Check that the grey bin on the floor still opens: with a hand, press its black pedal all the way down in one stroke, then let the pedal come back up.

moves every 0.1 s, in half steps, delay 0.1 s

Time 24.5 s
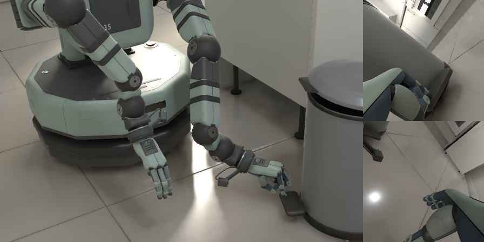C530 R477698518500600500548499412081t513490603i518589604m503590605r489590602e433589535 L558722530549585481420552531000t518463568i514460605m505463562r491466556e509640584

L497536503
L499530504501500504500
L497526503i500501500
L497522503
L497520503
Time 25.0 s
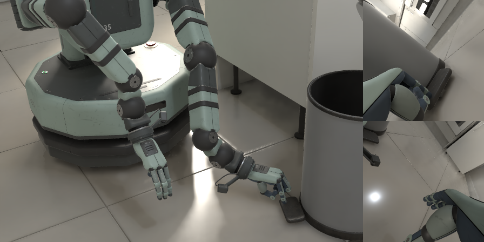C530 R477698518500600500548500412081t513490603i518589604m503590605r489590602e433590535 L557727530548586482420551531000t518463568i514458605m505463562r491466556e507646586

L499518501i500502499
L497516503
L497516503
Li500502499
hold
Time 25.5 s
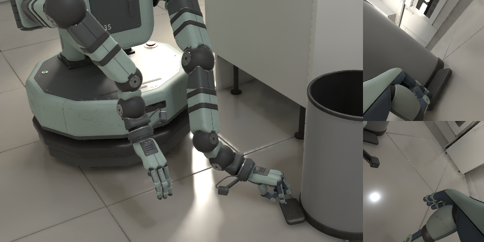C530 R477698518500600500548500412081t513490603i518589604m503590605r489590602e433589535 L558728530548586482420552530000t518463568i514460604m505463562r491466556e505648587

hold
L496508504
L496498504
L497490506i500501500
L499482504
L501476501
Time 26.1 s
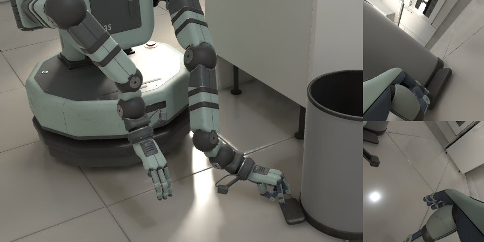C530 R477699518500600500548500412081t513490603i518589604m503590605r489590602e433589535 L557728531547586482419550531000t518463568i515461604m505463562r491466556e507645586

L500476500i500499500
L500478503
L501478501
L501478501
L500478503i500499500
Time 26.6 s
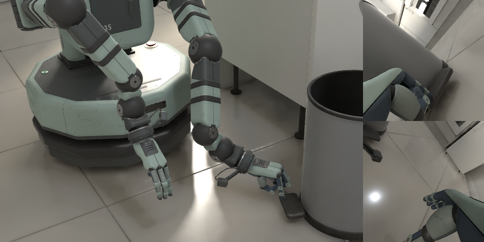C530 R477698518500600500548500412081t513490603i518589604m503590605r489590602e433589535 L557722531547587482419550531000t518463568i515462604m505463562r491466556e510639583

L497470506501504501500
L494462517506510506500
L487458541508514509500i500499500
L479460565510518510500i499498501
L473468585513520513500
